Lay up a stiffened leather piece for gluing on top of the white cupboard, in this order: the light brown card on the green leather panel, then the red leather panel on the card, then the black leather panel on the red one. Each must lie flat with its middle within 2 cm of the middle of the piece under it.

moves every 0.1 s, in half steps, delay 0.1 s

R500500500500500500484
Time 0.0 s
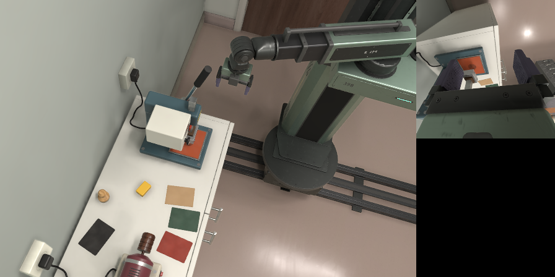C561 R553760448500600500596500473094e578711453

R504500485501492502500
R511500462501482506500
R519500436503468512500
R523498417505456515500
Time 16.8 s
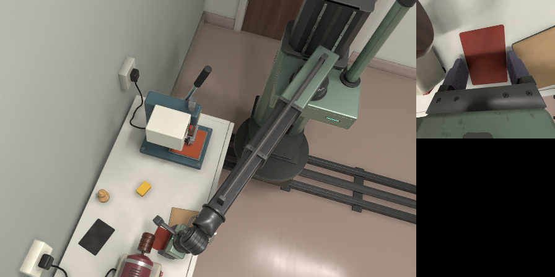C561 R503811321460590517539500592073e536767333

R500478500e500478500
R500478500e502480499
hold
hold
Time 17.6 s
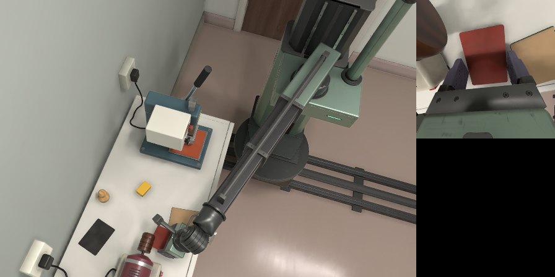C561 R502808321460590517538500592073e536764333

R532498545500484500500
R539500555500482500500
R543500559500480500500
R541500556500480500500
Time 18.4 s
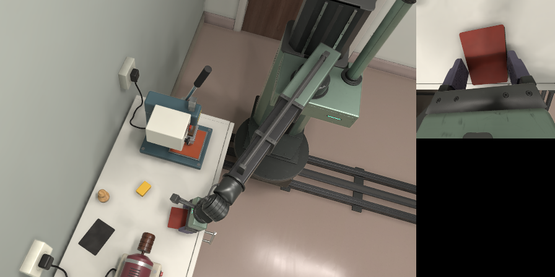C561 R517807341457590506515500599073e552764358

hold
R500500500
hold
R500504500
R500512500e500512500
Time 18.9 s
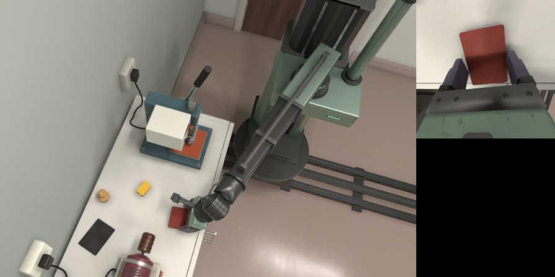C561 R517807341457590506515500599073e552764358

R500516500e500516500
R500512500e500512500
hold
hold
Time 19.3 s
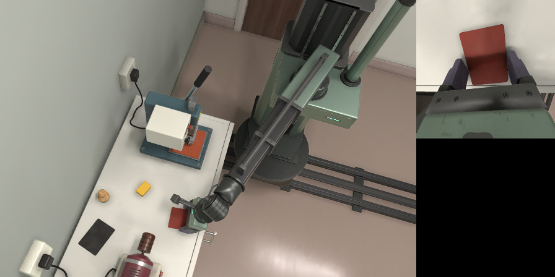C561 R517810341457590506515500599073e552766358

R500500500500500500510
R500500500500500500507
hold
hold
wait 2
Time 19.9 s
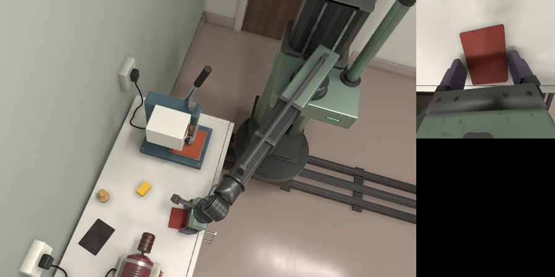C561 R517810341457590506515500599080e552766358

hold
R500496500501500506500
R502488499503500516500
R490486502504498518500
R469490505501494513493
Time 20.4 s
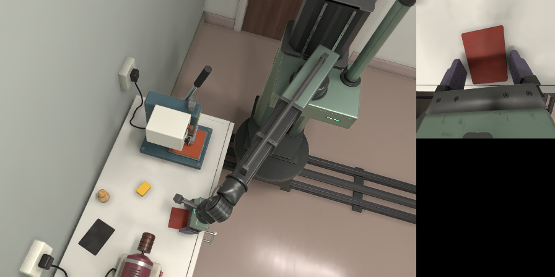C561 R517808341451587508515500599080e554766358

R442492509501492511500
R423488509501488513500
R411486508502486514500
R408486505500486515493
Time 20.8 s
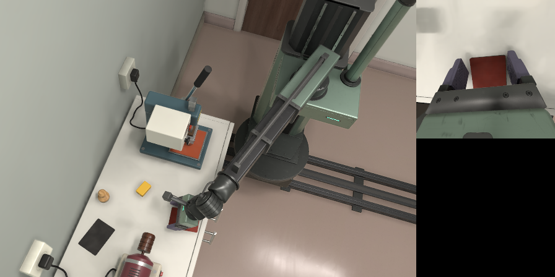C561 R503806343443582505508500600073e548766360

R408484501500486515500
R408482496499486516493
R407482490499484516500
R409482485499484516493
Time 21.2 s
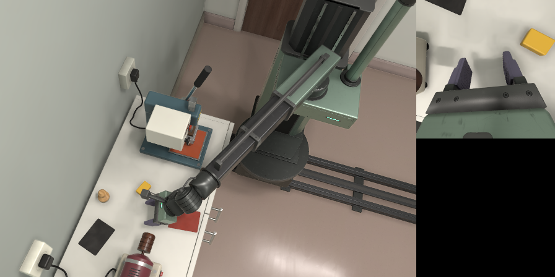C561 R483803343434575498497500600059e533766362

R409482480499486516500
R412480477499486516493
R426484477498488514500
R450488481498490510493
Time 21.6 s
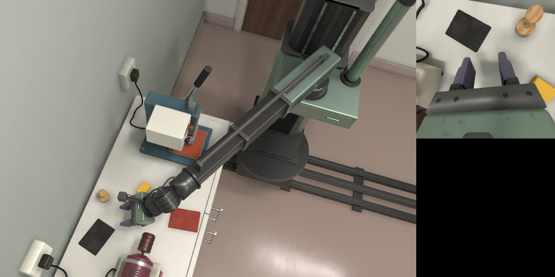C561 R463799338427567490486500599045e518766361

R471492489499494507500
R489496496499498503493
hold
hold
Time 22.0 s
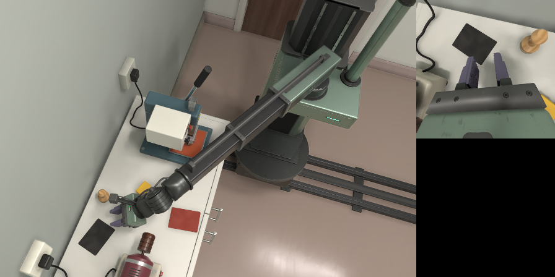C561 R458798336425565487482500598031e512766360

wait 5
R502502499
R502512499e502512499
R500528500e500530500
R498542501e500540500
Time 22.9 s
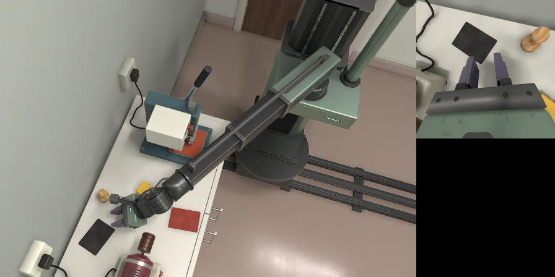C561 R458799336425565487482500598031e513767360

R500542500e500544500
R500532500e500534500
R500516500e500516500
hold
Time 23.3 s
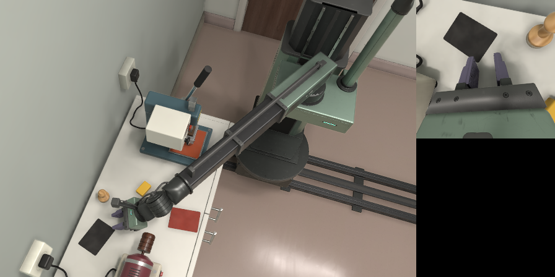C561 R458807336425564487482500598031e513775360

hold
R489500496500496500500
R477500489500492500500
R467502482500490500500
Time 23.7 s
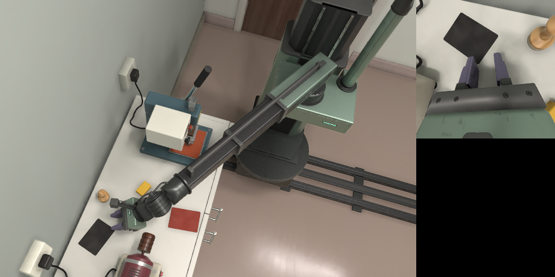C561 R456807335425565485480500598031e512776360

R462502480500490500500
R461502478499492498500
R467504480501494497500
R477506484501494497500
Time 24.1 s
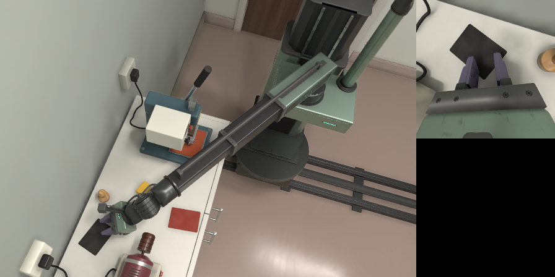C561 R448808331427565480474500597031e504776358

R484506490500496496500
R493506494502500495500
R497506499502500495500
hold
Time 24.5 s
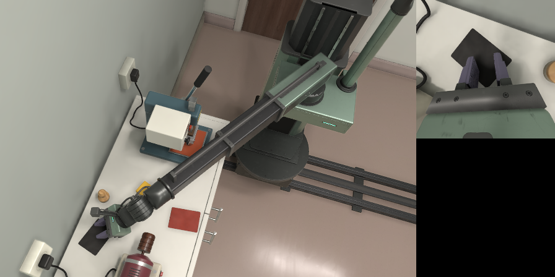C561 R445809329429568480472500596031e499776355

R500502500501500497500
hold
hold
R503502501
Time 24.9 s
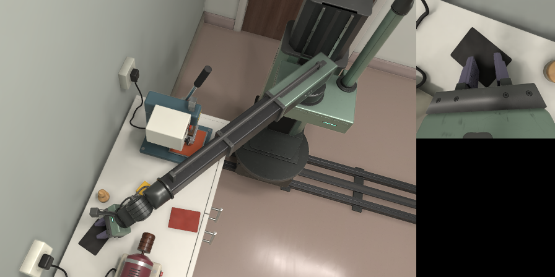C561 R446809329431569480472500596031e498776355

R506502504
R510502507500502500500
R516502510500504500500
R523502516500506500500
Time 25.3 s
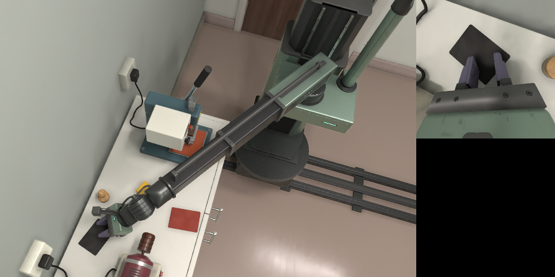C561 R447809330430569480473500596031e499776356

R529502520500506500500
R536502521500508500500
R539502522500512500500
R543502522502516499500
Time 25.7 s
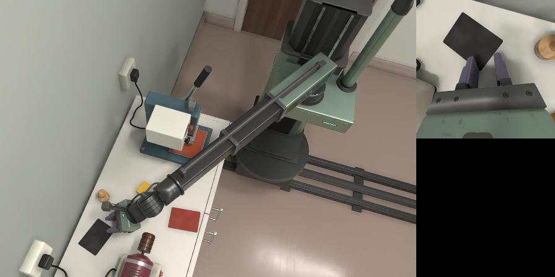C561 R454810334429569484478500598031e506776359

R548500522502520499500
R551500520500522500500
R551500520500526500500
R551500516500528500500
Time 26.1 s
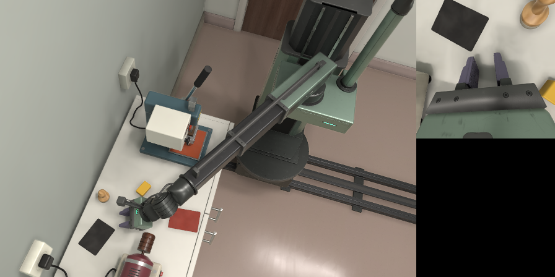C561 R465810339428569495494500600031e516776359

R552500511500530500500
R550500512502530499500
R546500509502530499500
R541500508500530500500
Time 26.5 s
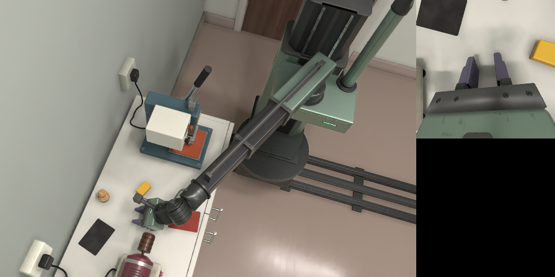C561 R476810342429569512516500599031e527776356

R537502505500528500500
R532502503502524499500
R524500500502520499500
R517500499499514498500
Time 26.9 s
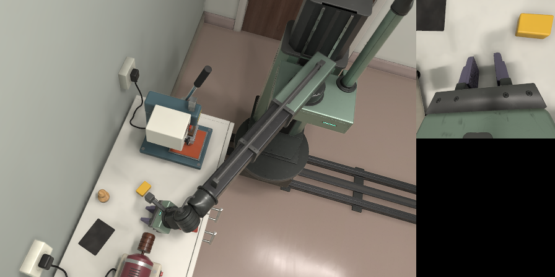C561 R484810343432569526535500594031e532776351

R509500500500508500500
R504494500503504505500
R502488499504500509500
R500490500
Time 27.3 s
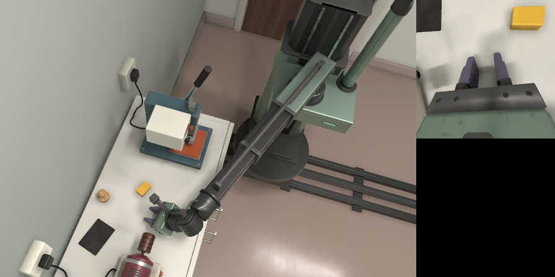C561 R486809343432567530540500592031e534776348

R500496500501500502500
hold
hold
R491498500500492500500
R479496498501484502500
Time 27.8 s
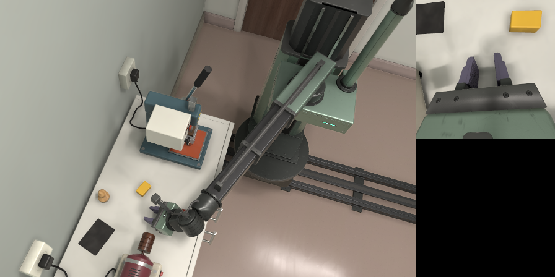C561 R486808343430565530540500592031e535776348

R466496498501476502500
R456500496501468502500
R453500493500464500500
R449500490500464500500
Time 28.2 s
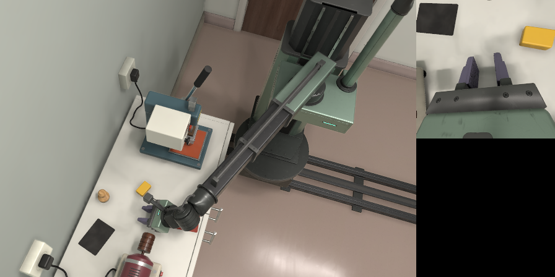C561 R479807343426564518523500597031e531776353

R443498487500466500500
R439500482498466501500
R432500476498464501500
R424500469500466500500
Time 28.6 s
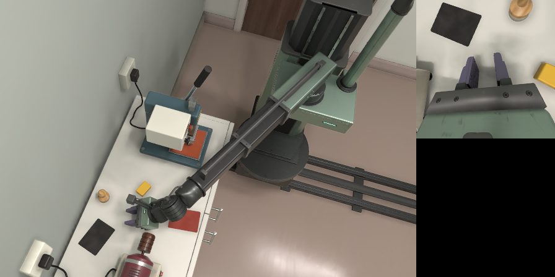C561 R467807339424565498497500600031e521776358

R417502459500470500500
R418502456499476498500
R443506467500484496500
R468508479501492493500
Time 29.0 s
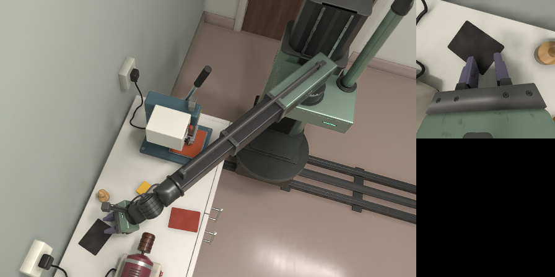C561 R449808331427565482475500597031e504776357

R487510491501498493500
R497510497501500493500
hold
hold
